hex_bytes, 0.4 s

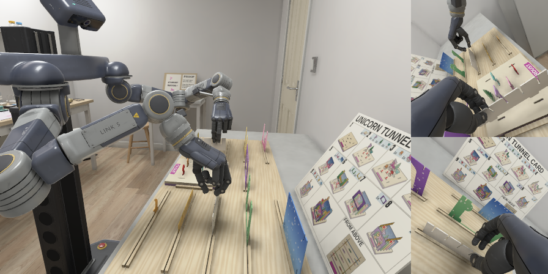R 18 299 540, 6 100 -1, 99 -6 -15, 13, tips 15 33 124, 24 60 125, 6 61 125, -10 40 66, -22 40 59. L 46 277 884, 0 100 -6, 4 6 100, 0, tips 15 -42 124, 24 -54 125, 7 -54 125, -10 -42 56, -22 -42 51. Base. Camera 1197, 0 29 96, 100 -1 0

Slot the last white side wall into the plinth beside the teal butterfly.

6B986A87D800800800DDF8008008008008008008008008008008008008008008008187818607F9812903FFF800800800800800800800800800800800800800800800800800800
